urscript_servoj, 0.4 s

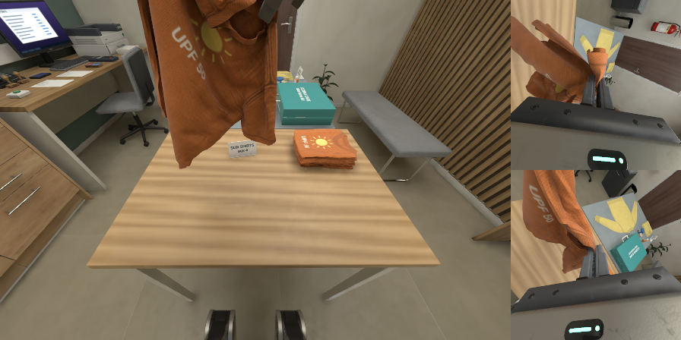R joints 148 29 -111 105 -78 53 0, 472 -19 441, 70 34 -63, 72 -32 62, 3. L joints 152 37 -105 95 -81 82 -34, 473 160 529, 77 0 -64, 64 0 77, 5. Torso joints 379. Base. Head 0 46. Camera 121 0 453, 70 0 -72, 0 -100 0
servoj([2.5879, 0.4975, -1.9381, 1.8260, -1.3612, 0.9322, 0.0029]) # right
rq_move(249) # right
servoj([2.6595, 0.6416, -1.8332, 1.6494, -1.4096, 1.4274, -0.6017]) # left
rq_move(243) # left
set_torso([0.379])
set_base([0.000, 0.000, 0.0000])
set_head([0.0016, 0.7985])

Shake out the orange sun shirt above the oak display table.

servoj([2.4918, 0.5164, -1.9740, 1.9492, -1.5781, 0.6697, 0.3498]) # right
rq_move(255) # right
servoj([2.6600, 0.6430, -1.8330, 1.6509, -1.4108, 1.4264, -0.6006]) # left
rq_move(255) # left
set_head([0.0005, 0.7961])
